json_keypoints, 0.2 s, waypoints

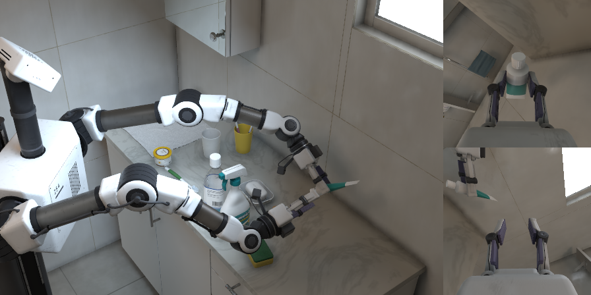R 834 26 302, 73 67 14, 16 -37 92, 45. L 881 212 202, 63 -49 -61, 26 87 -43, 40. Camera 802 -1183 1346, -14 80 -59, 99 17 0
{"right": {"points": [746.2, -54.3, 285.6, 828.5, 37.9, 272.6, 839.0, 14.2, 331.8]}, "left": {"points": [806.0, 270.6, 274.9, 889.1, 238.1, 189.3, 873.4, 185.9, 215.0]}}

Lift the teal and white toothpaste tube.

{"right": {"points": [745.7, -54.1, 286.0, 827.7, 38.3, 272.8, 839.5, 13.7, 331.3]}, "left": {"points": [813.3, 200.7, 322.0, 907.3, 154.7, 260.2, 905.6, 128.5, 289.5]}}
